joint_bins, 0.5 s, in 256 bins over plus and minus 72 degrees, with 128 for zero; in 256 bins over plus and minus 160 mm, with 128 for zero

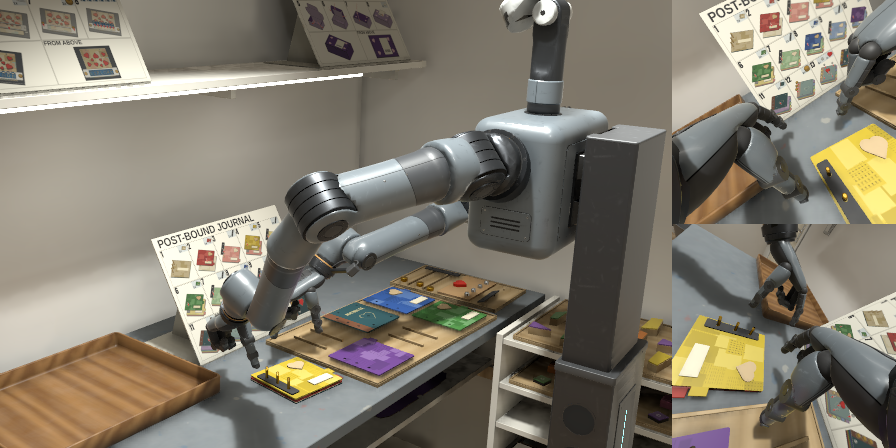R joints 46 20 -74 85 36 -42 26, 522 137 81, -1 6 -100, 57 82 4, 62, tips 17 -7 124, 28 99 125, 6 44 75, -13 40 67. L joints 48 77 -95 95 19 -4 86, 547 298 72, -5 -25 -97, -98 20 1, 62, tips 17 7 124, 28 -99 125, 6 -44 75, -13 -40 67. Torso joints 778. Base. Camera -516 1480 806, 55 -79 -27, -82 -58 3

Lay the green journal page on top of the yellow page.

99 159 140 164 103 123 151 165 128 128 128 128 128 128 128 128 128 128 128 128 113 117 143 149 108 93 144 165 128 128 128 128 128 128 128 128 128 128 128 128 128 128 128 128
